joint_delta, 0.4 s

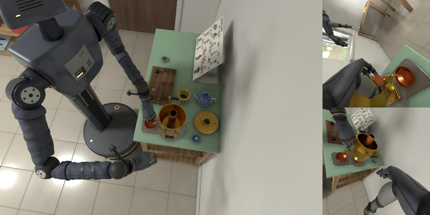R joints 29 38 -34 97 66 -69 -33, 520 -172 268, 0 0 -100, 46 89 0, 96, tips 15 -12 123, 21 106 124, 4 106 125, -13 107 122, -28 104 102. L joints -11 16 -25 111 17 -49 -51, 412 93 151, 43 17 -89, -39 92 -2, 18, tips 14 -24 124, 15 -70 125, 6 -45 63, -10 -42 56, -22 -42 51. Torso joints 885. Base. Camera 675 -268 1313, -20 35 -92, 85 52 1

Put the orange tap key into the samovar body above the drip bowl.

Rt500500500i500500500r500500500 L500500500499500500500506t500504500i500495500m500500501r499500501l501500500 B500500500
